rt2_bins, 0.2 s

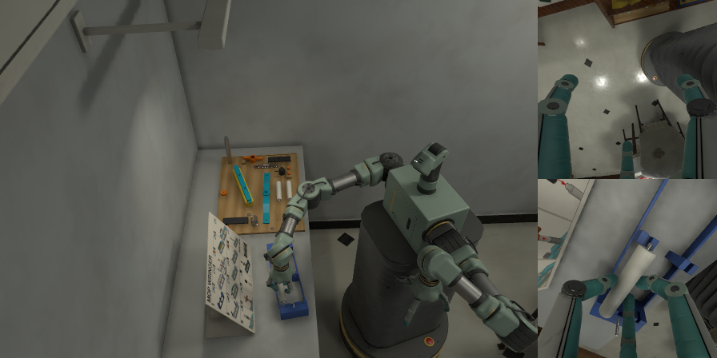R 602 7 76, 0 1 -100, -99 15 0, 28, tips 0 -25 147, 16 12 146, -16 12 146. L 253 360 329, 0 0 -100, 0 -100 0, 142, tips 0 82 147, 71 -41 147, -71 -41 147. Base. Camera 858 898 1624, -18 -68 -71, -95 31 -6

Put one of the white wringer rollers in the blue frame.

0 128 128 128 128 128 128 232 128 128 128 128 128 128 127 129 128 128 128 128 128 128 128 0 128 128 128 128 128 128 128 128 128 128 128 128
